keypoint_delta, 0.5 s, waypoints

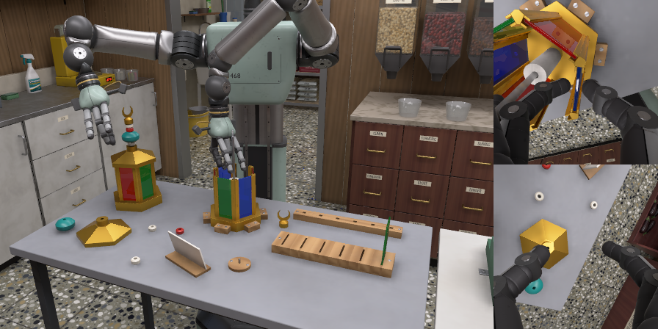R -383 354 1138, 32 90 -29, 13 -35 -93, 53, tips 0 -36 145, 23 103 129, 0 35 147, -23 103 129. L -85 480 1264, 2 99 -13, -57 12 81, 11, tips 0 16 144, 23 -83 142, 0 -13 146, -23 -83 142. Base. Camera 1489, -1 36 93, 100 2 0

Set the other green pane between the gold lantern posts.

R500500501500501503501498495t500500500i500500500m500500500r500500500 L498366511494501507506498492t500505501i500482488m500495500r500481487 B500500500
